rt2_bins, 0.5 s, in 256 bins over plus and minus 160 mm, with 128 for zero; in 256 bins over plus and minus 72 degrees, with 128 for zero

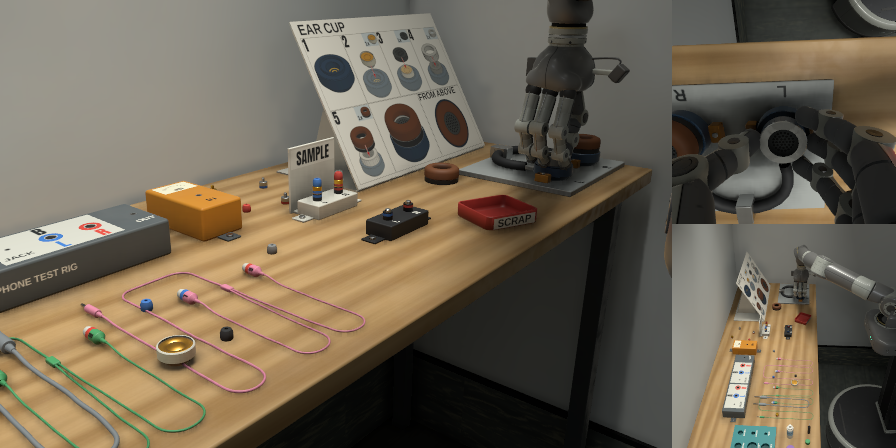R 456 -578 56, 0 0 -100, 18 98 0, 46, tips 0 -36 175, 30 20 178, 0 33 178, -30 21 178. Camera 108 540 326, 55 -76 -34, -81 -59 0

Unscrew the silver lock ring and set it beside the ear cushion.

0 128 128 128 128 128 206 203 128 128 128 128 126 127 128 128 128 128 128 128
